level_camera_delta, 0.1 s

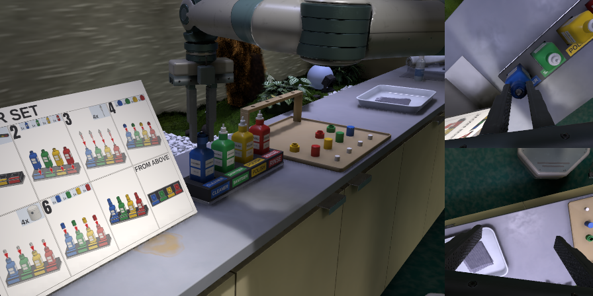R 665 149 1607, 0 100 0, -86 0 -52, 128. L -43 318 1015, 0 100 0, 94 0 33, 26. Base. Camera 458, 0 32 95, 100 -1 0

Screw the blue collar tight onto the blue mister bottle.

R500500500500500500500 L499502500500575500474 B500500500
